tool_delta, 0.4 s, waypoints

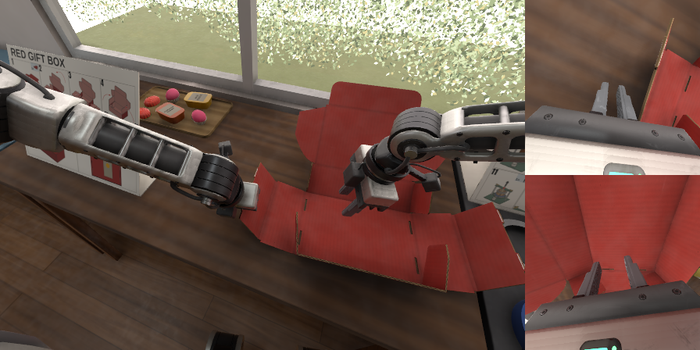R 183 418 284, -16 98 13, -7 12 -99, 42. L -56 467 310, 8 92 39, 98 -1 -18, 16. Base. Head 8 50. Camera 502, 0 76 65, 100 0 0

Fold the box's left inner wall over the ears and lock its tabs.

R500499500500500500500 L501498499500499500492 B499500500
